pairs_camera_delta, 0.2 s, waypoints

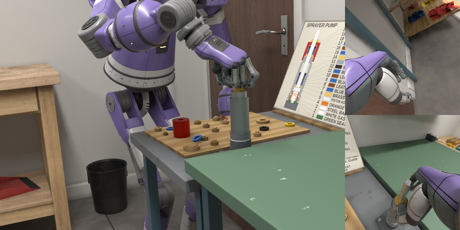R 152 -59 1033, 28 84 46, 76 9 -65, 15, tips 17 25 107, 17 66 108, 6 45 63, -10 43 56. L 318 271 1807, 7 97 22, -61 -13 78, 34, tips 15 -22 124, 21 -72 125, 4 -71 126, -12 -72 122. Base. Camera 1121, -7 -97 -22

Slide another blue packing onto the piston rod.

R: position x=-15 y=+1 z=-13 rotation rx=+0.0 ry=-0.2 rz=+0.0 grip=+7 thumb thumb_x=+0 thumb_y=-4 thumb_z=+0 index index_x=-1 index_y=+6 index_z=-1 middle middle_x=+0 middle_y=-1 middle_z=+7 ring ring_x=+0 ring_y=-2 ring_z=+7 | L: grip=+1 thumb thumb_x=+0 thumb_y=+0 thumb_z=+0 index index_x=+0 index_y=+1 index_z=+0 middle middle_x=+0 middle_y=+0 middle_z=+0 ring ring_x=+0 ring_y=+0 ring_z=+0 | base forward=+0 left=+0 turn_left=+0.0
